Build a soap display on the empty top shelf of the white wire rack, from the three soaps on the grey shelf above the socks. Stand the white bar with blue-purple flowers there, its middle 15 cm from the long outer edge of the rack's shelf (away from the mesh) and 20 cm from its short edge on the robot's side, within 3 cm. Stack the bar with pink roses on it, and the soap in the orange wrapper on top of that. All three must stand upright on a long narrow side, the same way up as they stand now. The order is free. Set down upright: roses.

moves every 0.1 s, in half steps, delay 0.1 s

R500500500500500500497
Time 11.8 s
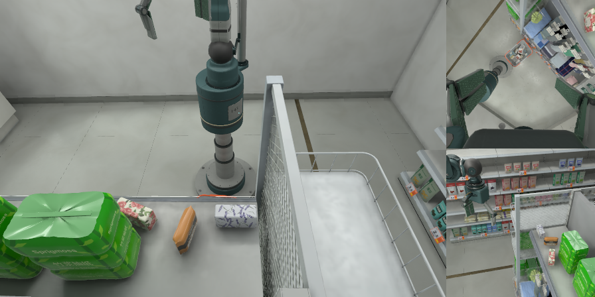C548 R466571432500600500427500432164e492514590

R503506489500498500500
R509516471500496500489
R516528449500494498500
R520536433500490498488
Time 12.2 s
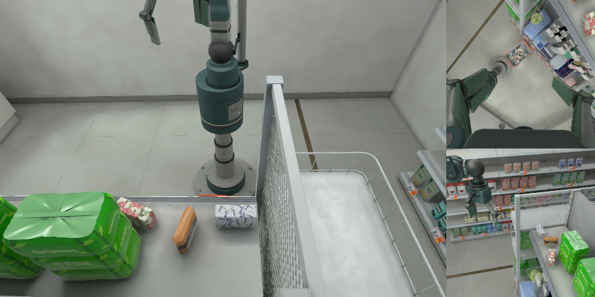C548 R468575426500600500429500430153e491513585

R523542420498486499500
R527548411495482497486
R529550408495478495500
R526550407495478495484
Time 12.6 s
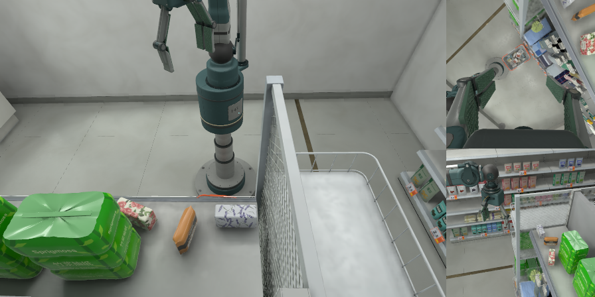C548 R474585407502600499439500421128e489514568

R526548407495478495500
R529548408495476495482
R529550408495474495500
R527550409495474495484
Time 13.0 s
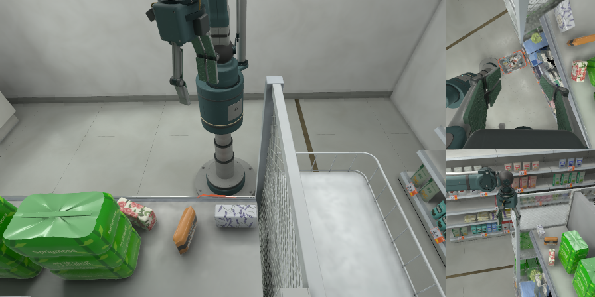C548 R480596386505600498455501411098e488516549

R527548409497474495500
R528550406496474493488
R528550406494476493500
R527548409495476495493
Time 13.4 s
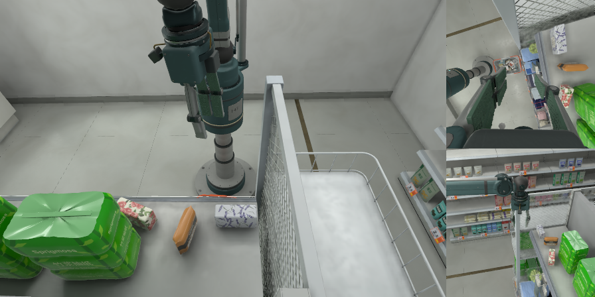C548 R486607366509600499473501404074e488522528

R527550409497478495500
R526552407497480495500
R527548409497482497500
R529548408495484497500
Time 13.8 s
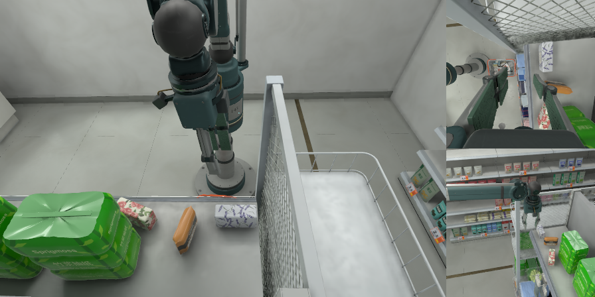C548 R492618346512599500489502401067e488532507

R526546413495490497500
R521540427497496497500
R518530442498498499500
R510522456
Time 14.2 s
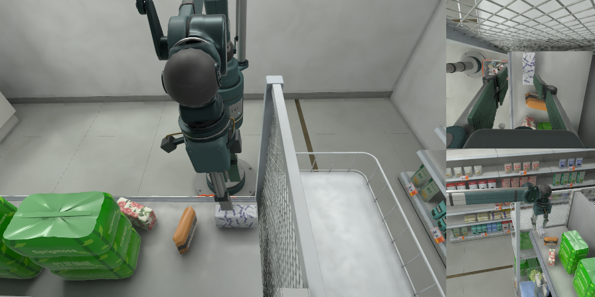C548 R498627329514599501495502400066e489543490

R505510478496500499500
R502504491
hold
hold
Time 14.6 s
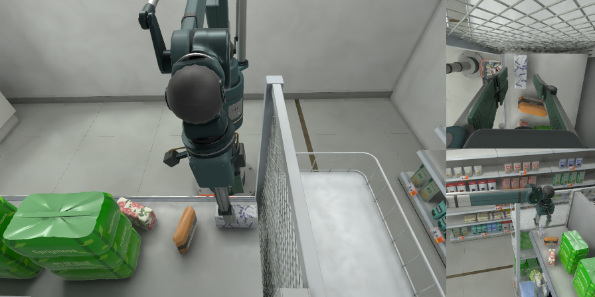C548 R498629326514599500495501400066e489545488

hold
hold
R504518499
R510538500500498500500
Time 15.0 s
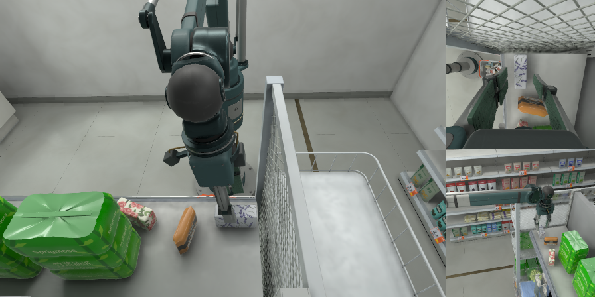C548 R499630326514599499495500400066e490545488

R514550499
R510552500500498500467
R506544499
R504530499
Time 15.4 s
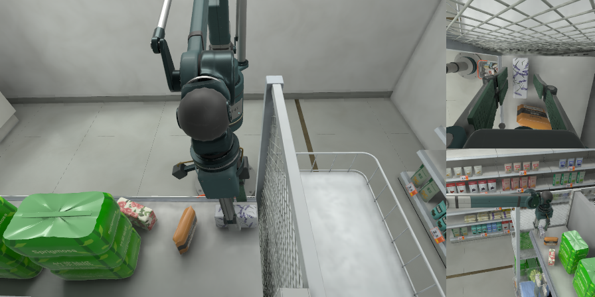C548 R501641326514599499496500400067e490545487

R502512500
R502504500
hold
hold
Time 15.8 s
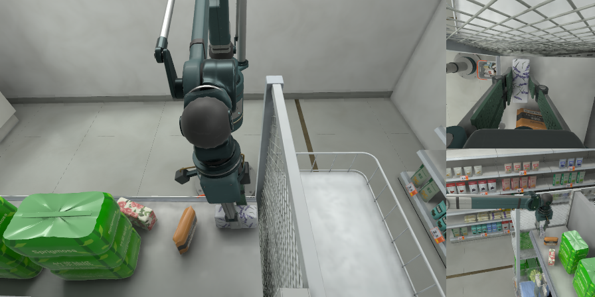C548 R501643326514599499496500400038e490546486

hold
R500500500500500500494
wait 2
R499484502
R496466507
R487450524
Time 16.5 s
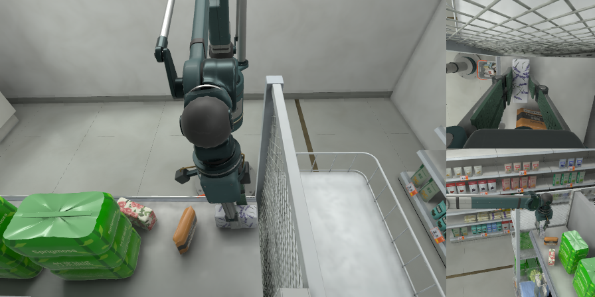C548 R501641326514599500496500400038e490545487

R479440540
R473440565500502500500
R469448582500506500500
R474460595502512500500
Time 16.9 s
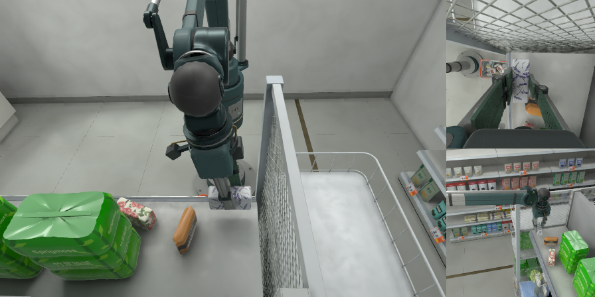C548 R496629337514599499495499400037e489535502

R482470601502518501500
R495480602502522501500
R506484606504524501500
R515490603504526501500
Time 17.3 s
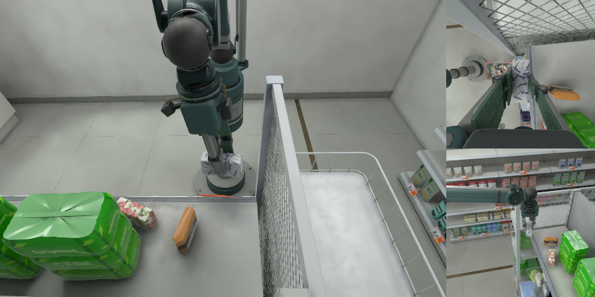C548 R493623359514599495480498402037e489523525

R525492601504528501500
R535494600504530499500
R548494593504532499500
R568492574504534499500
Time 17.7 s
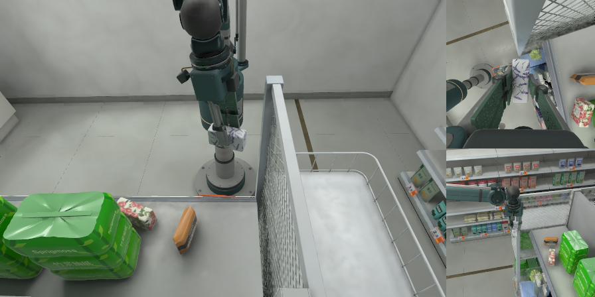C548 R499621382512599493459498409037e491516548

R587490552504534499500
R600490531504534499500
R609490514503536497500
R609492500501536496500
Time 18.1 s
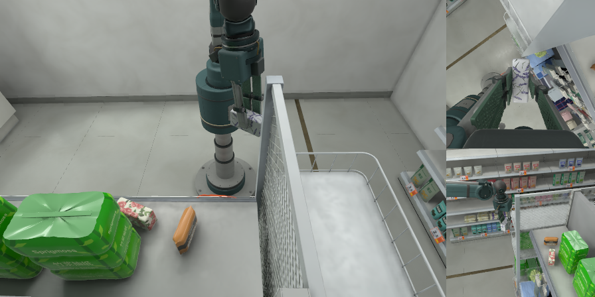C548 R519619392509599491436499423037e494515557

R606492488501536496500
R602492470499536496500
R595490452499536496500
R580490431499536496500
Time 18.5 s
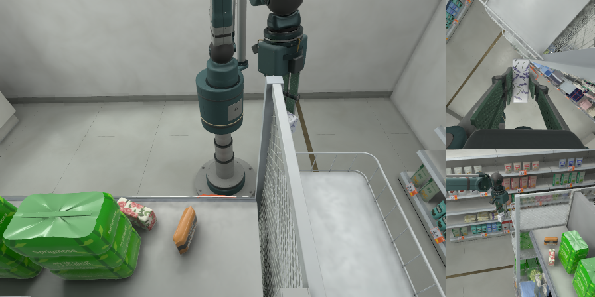C548 R541618388506599489417498444037e498516549

R563492412499534496500
R545496398499534496500
R533502393497532497500
R525510393495530497500
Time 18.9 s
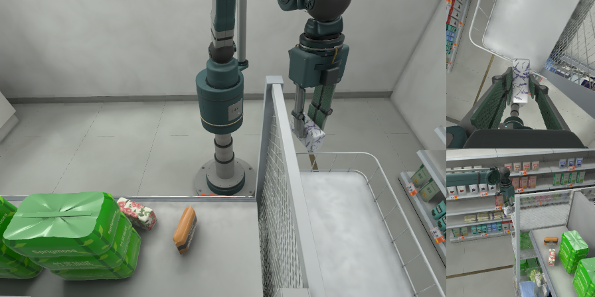C548 R553616369504599489405500468037e505523529

R518516392496530499500
R515526393496528499500
R513532394496526499500
R509538397496524499500
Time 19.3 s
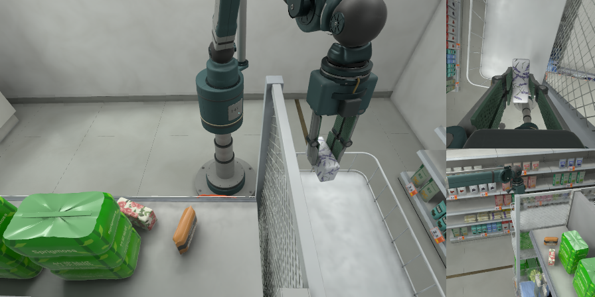C548 R557621346501599488401500489037e511533508

R508546399496520499500
R509556405496514499500
R509560413496508499500
R507564428
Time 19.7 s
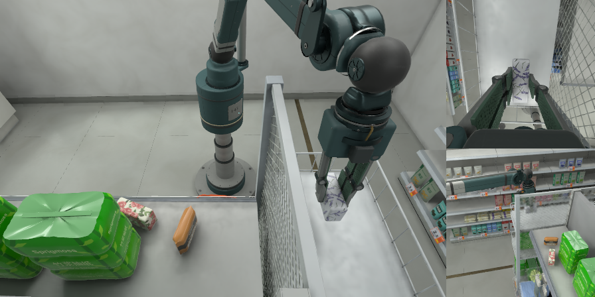C548 R559631326500599487400500503037e516547488

R503562446
R502550468
R500538485498500500500
R499518496
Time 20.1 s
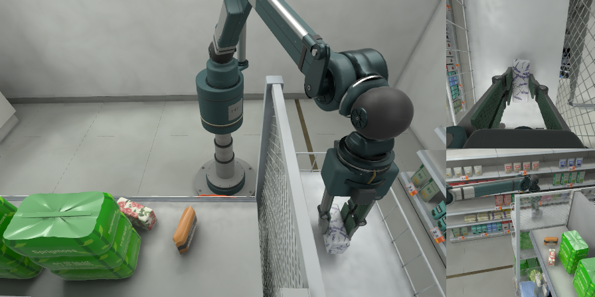C548 R559644316500599486400500503037e517553481

hold
R500498500
hold
R500500500
R500504500
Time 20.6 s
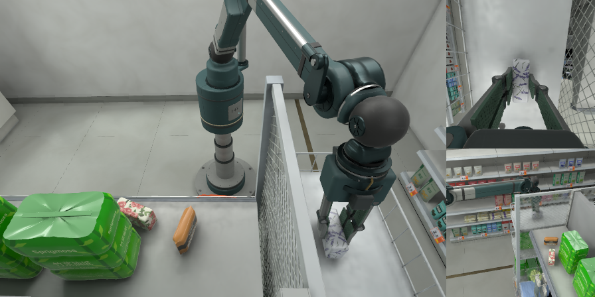C548 R559645315499599486400500503037e517553481

R500508500
R500510500
R500510502
R500510500
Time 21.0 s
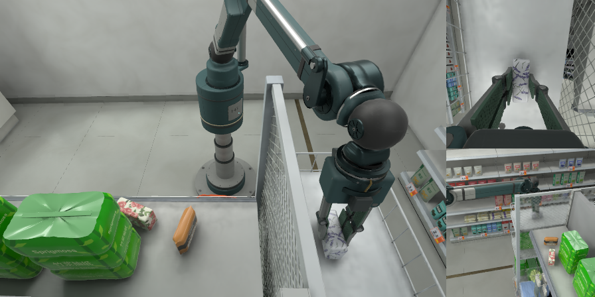C548 R559647315500599486400500503037e517553481

R500508500
R500498500
hold
hold
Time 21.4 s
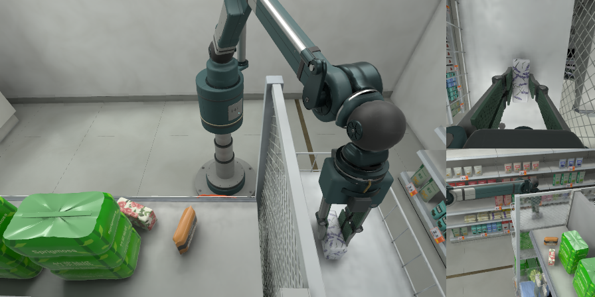C548 R559648315499599486400500503038e517554481

hold
hold
hold
R500500500500500500532
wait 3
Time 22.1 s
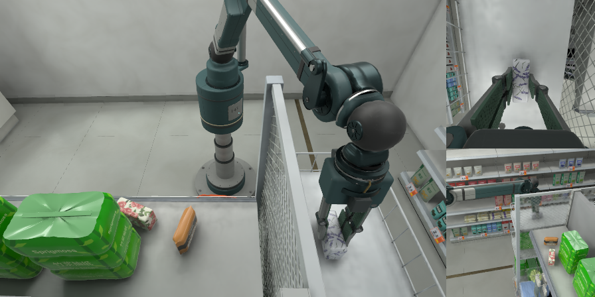C548 R559648316499599486400500503048e517553481

hold
hold
hold
hold
R501480504
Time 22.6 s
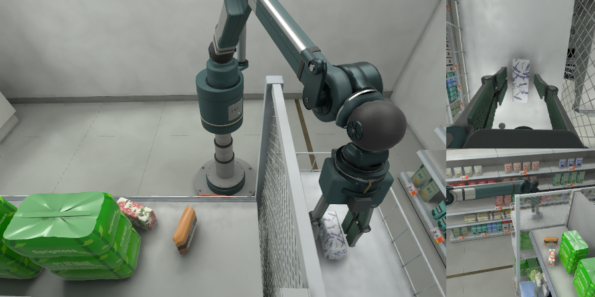C548 R559648316499599486400500503070e517554481

R501458512
R500444535
R500442560
R500448584
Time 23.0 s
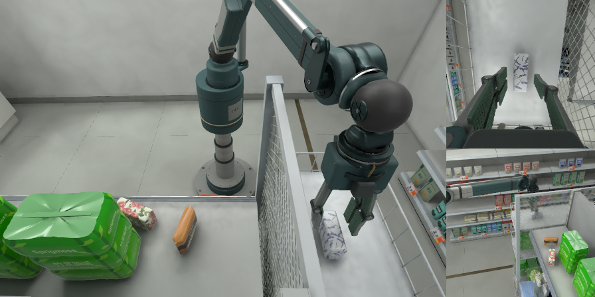C548 R559637323500599486400500503070e516547489

R499458597500502500506
R496464600500504500500
R490466601500504500510
R484468603502504501500
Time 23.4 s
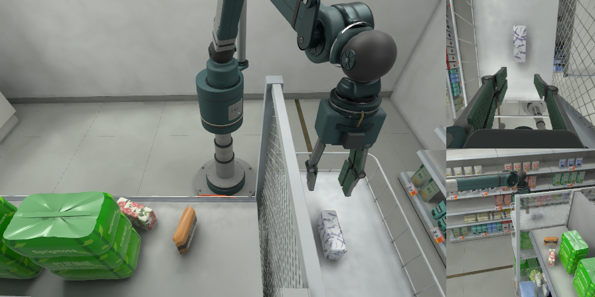C548 R558628345500599484400500506080e512532510

R483474603502506501506
R481482604502506500500
R475488605502506500505
R461496600502508501500
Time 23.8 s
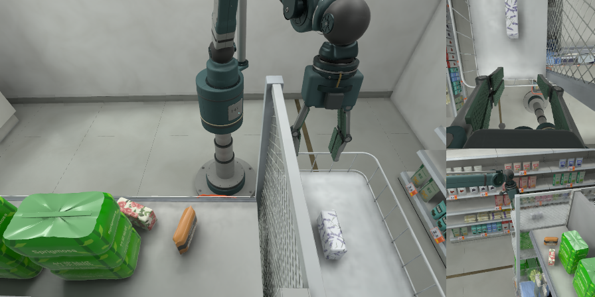C548 R554624368499598482400501510091e506522532

R446500590502508501507
R425502572502508501500
R409504556502508501506
R399504540500508502500
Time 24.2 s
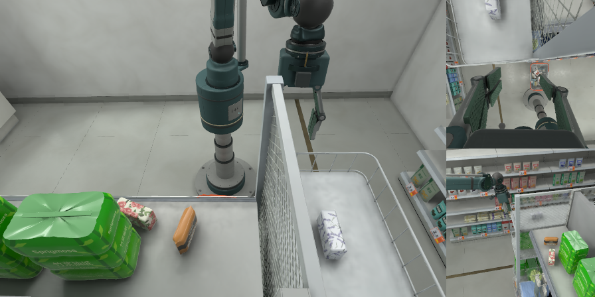C548 R538624385498598481401501516105e498516551

R394502531500508502507
R393502525500508502500
R391504519501510504507
R391506511499510504500
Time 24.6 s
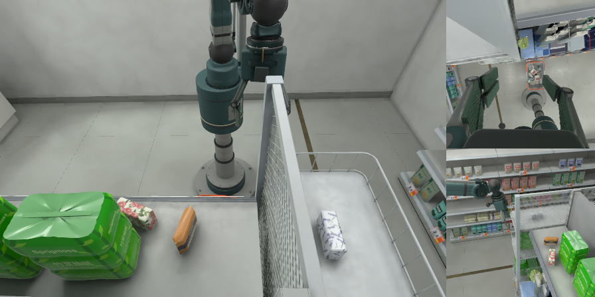C548 R515625391497598480402502522119e493514561

R392506496499510504506
R396504470499510504500
R406504445497508505505
R412504429497508505500
